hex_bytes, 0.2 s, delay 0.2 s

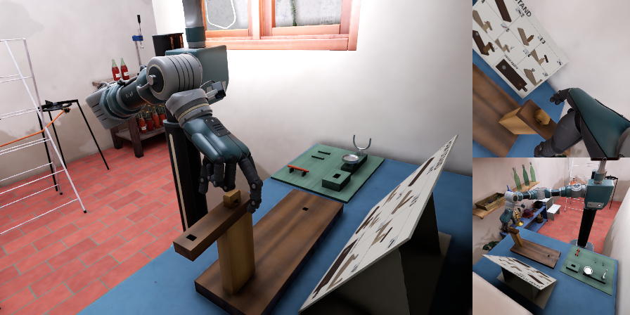R -35 275 437, -9 99 -13, 83 0 -56, 92, tips 15 -6 124, 24 99 125, 7 102 125, -10 40 66, -21 39 60. Camera 525, -3 42 91, 100 7 0

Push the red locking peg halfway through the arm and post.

99E8046B185F83095F7898008778008007997FF800795800800800800800800800
